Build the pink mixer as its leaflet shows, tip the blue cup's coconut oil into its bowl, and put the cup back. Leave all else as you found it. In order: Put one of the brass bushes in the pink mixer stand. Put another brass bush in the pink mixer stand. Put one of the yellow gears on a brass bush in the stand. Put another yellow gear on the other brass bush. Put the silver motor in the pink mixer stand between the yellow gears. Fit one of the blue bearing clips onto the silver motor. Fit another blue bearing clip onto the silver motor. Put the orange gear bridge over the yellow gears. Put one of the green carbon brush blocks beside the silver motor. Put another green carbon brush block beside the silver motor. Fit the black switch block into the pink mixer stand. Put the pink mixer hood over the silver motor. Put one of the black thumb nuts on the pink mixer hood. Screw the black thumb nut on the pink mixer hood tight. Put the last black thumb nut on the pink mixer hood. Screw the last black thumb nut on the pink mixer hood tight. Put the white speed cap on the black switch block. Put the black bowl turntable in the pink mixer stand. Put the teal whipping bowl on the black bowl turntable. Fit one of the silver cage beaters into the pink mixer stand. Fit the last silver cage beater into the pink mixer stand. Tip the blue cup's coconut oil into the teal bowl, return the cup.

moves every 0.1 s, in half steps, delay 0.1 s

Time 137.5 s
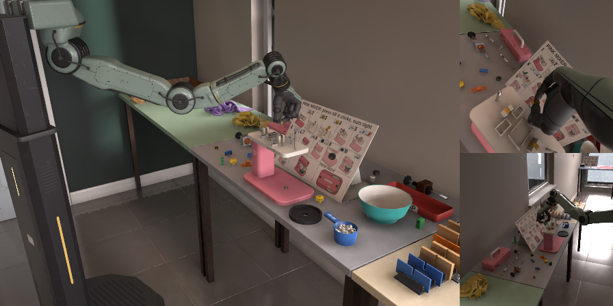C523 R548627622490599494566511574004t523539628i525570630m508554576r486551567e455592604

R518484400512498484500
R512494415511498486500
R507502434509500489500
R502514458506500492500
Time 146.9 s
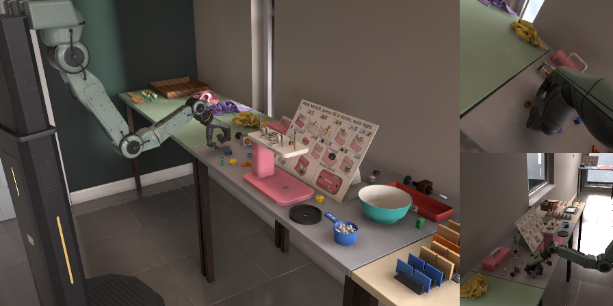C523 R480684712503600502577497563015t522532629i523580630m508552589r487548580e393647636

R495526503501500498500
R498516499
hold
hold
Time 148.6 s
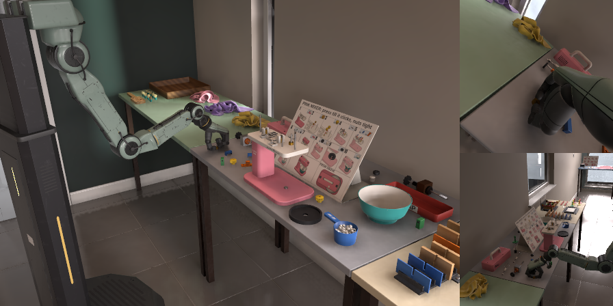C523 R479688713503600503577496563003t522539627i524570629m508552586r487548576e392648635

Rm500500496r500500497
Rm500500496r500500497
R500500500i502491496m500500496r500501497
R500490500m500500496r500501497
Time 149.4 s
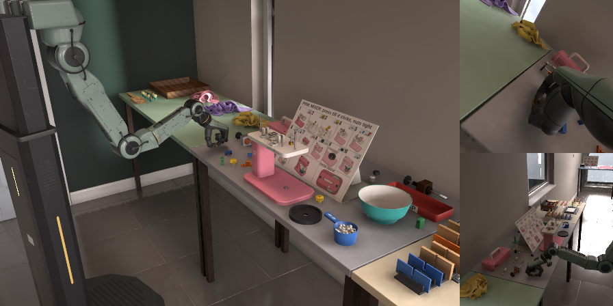C523 R479681713503600503577496563003t522539628i525569630m508553577r487550569e393647636

R534450471499500504500m500501499r500502499
R553450453497498508500
R568448437495496509500
R576448427495494509500
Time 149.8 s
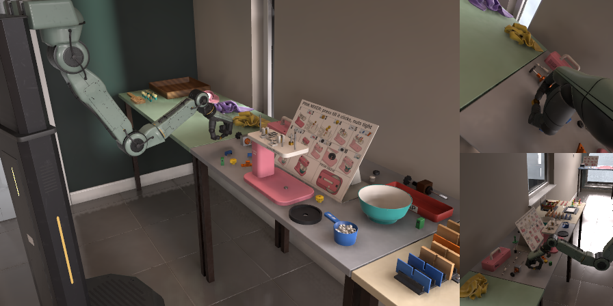C523 R488670705500600501577500564004t522539628i525569630m508554576r487552568e404643637

R579450423495494509500
R584450421497494508500
R585450422497494508500
R584450421497494508500
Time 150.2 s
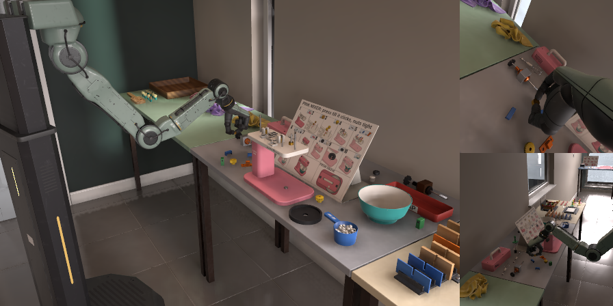C523 R506659687493600498573507568004t522539628i525569630m508554576r487552568e421633634

R582450420498494506500
R579450417499494504500
R576450415499494504500
R571450411498494503500
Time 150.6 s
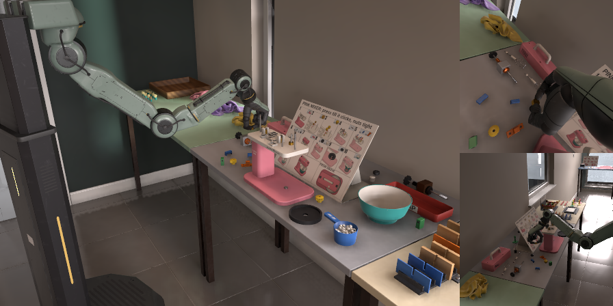C523 R524648669488599496569511571004t522539628i525569630m508554576r487552568e438619627

R563448407498496503500
R557450402498496503500
R551452397499496502500t503509496
R541454394501496498500
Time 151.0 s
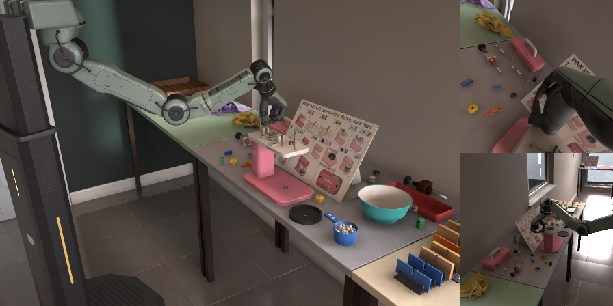C523 R538637648485599494566515574004t522539628i525569630m508554576r487552568e450603616

R533456388502496497500
R523462385505498494500
R515468382506500489500
R504476383507500485500
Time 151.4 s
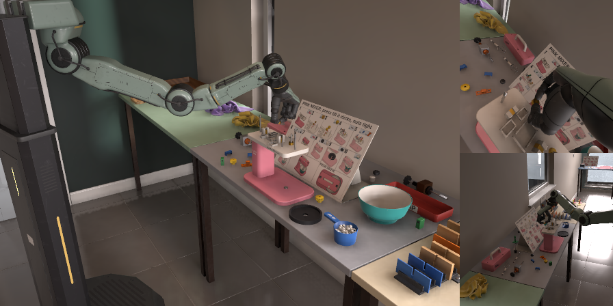C523 R544628623488599497565510576004t523539628i525569630m508554576r487552568e454595601

R498484391507500485500
R491494409507502485500
R489504430507502488500
R491516454503500492500
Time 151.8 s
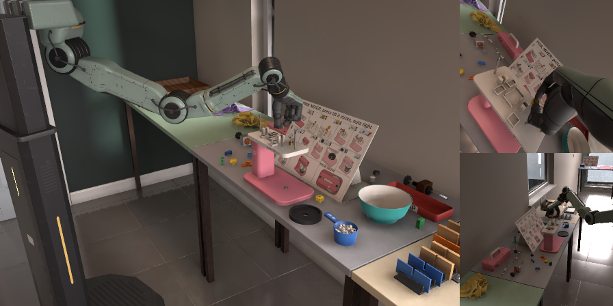C523 R544625600500600502566498575004t523539628i525569630m508554576r487552568e449600589

R494520475501500496500
R496514489
hold
R499500502500500500500
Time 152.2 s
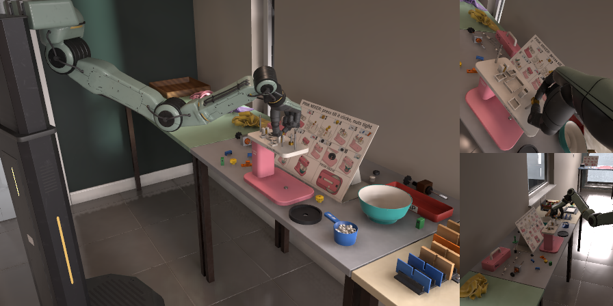C523 R543628595503600504566495575004t523539628i525569630m508554576r487552568e448603587

hold
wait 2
R502500501
R502502501497500500500
R503504502496500499500
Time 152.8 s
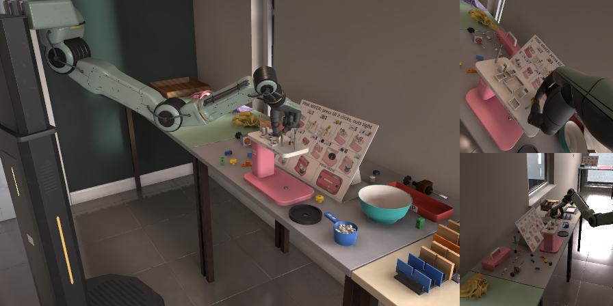C523 R543628595503600503566496575004t523539628i525569630m508554576r487552568e448603587

R503504502496500499500
R502504501
R500504500
R500506500
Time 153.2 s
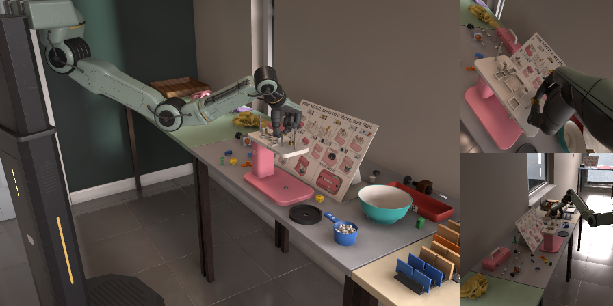C523 R544629595504600501566497575004t523539628i525569630m508554576r487552568e448603588

R500506500
R500506500
R500506500
R500508500
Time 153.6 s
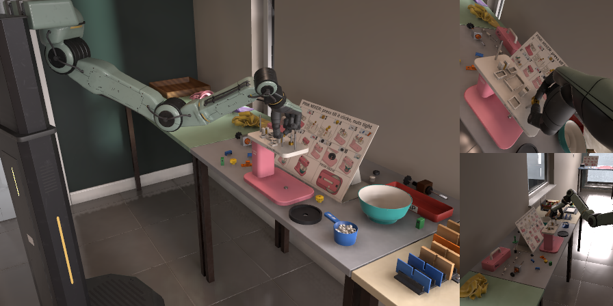C523 R544630595504600501566497575004t523539628i525569630m508554576r487552568e448603588

R500510500
R500512500
R500512500
R500512500
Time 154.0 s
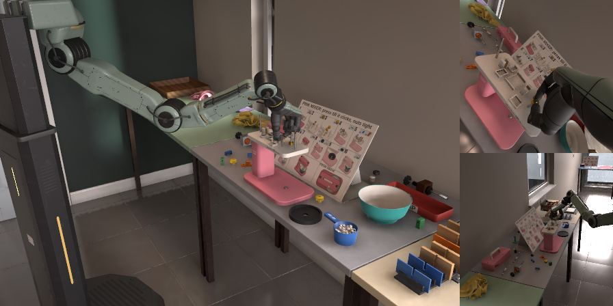C523 R544632595504600501565497576004t523539628i525569630m508554576r487552568e447604588

R502514501499500502500
R503512500
R500508500
R500506500
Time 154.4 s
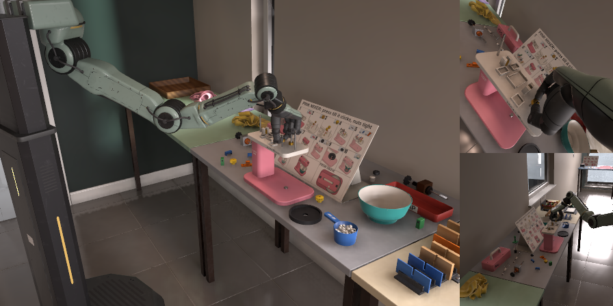C523 R544635595504600500565497576004t523539628i525569630m508554576r487552568e447605588

hold
hold
Rt501507498i501494497
Rt500502499i500498499
Rt500499500i500501500
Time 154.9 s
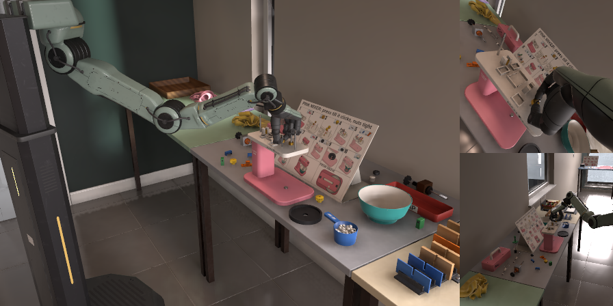C523 R544635595504600500565497576004t523539628i525569630m508554576r487552568e447605588

hold
Rt500499500i500501500
Ri500501500
Rt500497500i499503500
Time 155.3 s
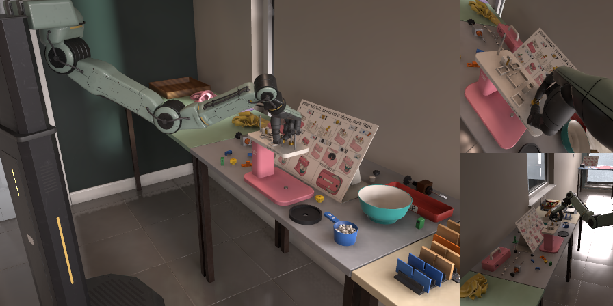C523 R544635595504600500565497576006t523537628i525571631m508554576r487552568e447605588

Rt500493501i499509499m500498504r500498503
Rt500495500i498510499m500499506r500498505
Rt500499500i498509500m500499512r500497510
Rt499502500m500500512r500499509
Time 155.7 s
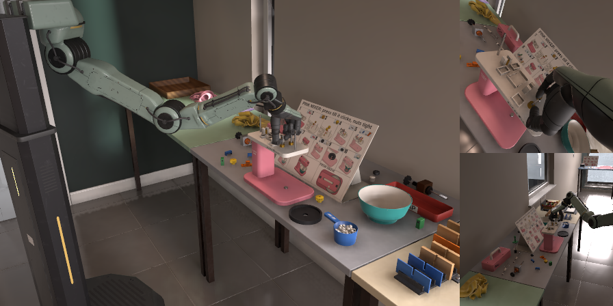C523 R544635595504600500565497576016t523531629i524580630m508552580r487550571e447605588

Rt500503500m500502510r500499507
Ri499500501m499502508r500500508
Rt500501500m499501506r500499507
Ri500499501r500500506
